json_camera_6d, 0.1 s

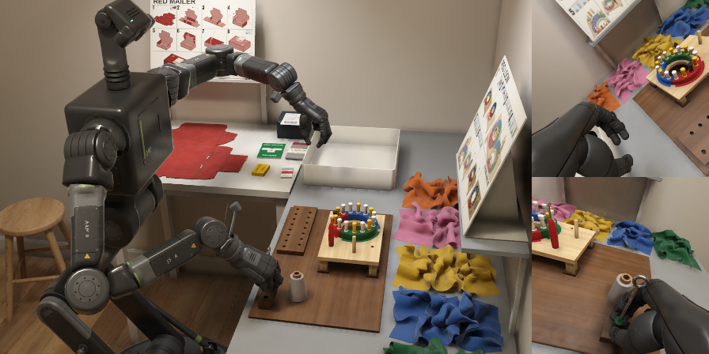R 6 262 1634, 19 66 73, 92 14 -37, 6, tips 15 37 124, 24 57 125, 6 58 125, -10 40 64, -21 39 57. L 149 -108 1995, 5 89 46, -92 -14 37, 20, tips 15 -29 124, 24 -64 125, 6 -65 125, -10 -40 66, -21 -39 60. Base. Camera 1039, -5 -89 -46
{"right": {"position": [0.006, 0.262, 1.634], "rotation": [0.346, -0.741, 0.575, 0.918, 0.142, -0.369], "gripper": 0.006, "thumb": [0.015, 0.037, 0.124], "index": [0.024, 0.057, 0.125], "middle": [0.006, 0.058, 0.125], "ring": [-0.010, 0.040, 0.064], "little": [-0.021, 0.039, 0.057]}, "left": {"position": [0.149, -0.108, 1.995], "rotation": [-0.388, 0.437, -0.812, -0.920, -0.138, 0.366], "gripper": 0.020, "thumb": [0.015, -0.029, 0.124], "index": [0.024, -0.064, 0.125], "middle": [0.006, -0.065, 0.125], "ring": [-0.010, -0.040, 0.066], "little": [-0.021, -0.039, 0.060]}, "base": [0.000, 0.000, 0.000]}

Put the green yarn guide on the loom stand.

{"right": {"position": [0.006, 0.257, 1.633], "rotation": [0.346, -0.742, 0.574, 0.918, 0.142, -0.369], "gripper": 0.000, "thumb": [0.016, 0.047, 0.120], "index": [0.023, 0.050, 0.123], "middle": [0.005, 0.051, 0.122], "ring": [-0.010, 0.040, 0.061], "little": [-0.020, 0.039, 0.055]}, "left": {"position": [0.149, -0.108, 1.995], "rotation": [-0.388, 0.437, -0.812, -0.920, -0.138, 0.366], "gripper": 0.020, "thumb": [0.015, -0.029, 0.124], "index": [0.024, -0.064, 0.125], "middle": [0.006, -0.065, 0.125], "ring": [-0.010, -0.040, 0.066], "little": [-0.021, -0.039, 0.059]}, "base": [0.000, 0.000, 0.000]}
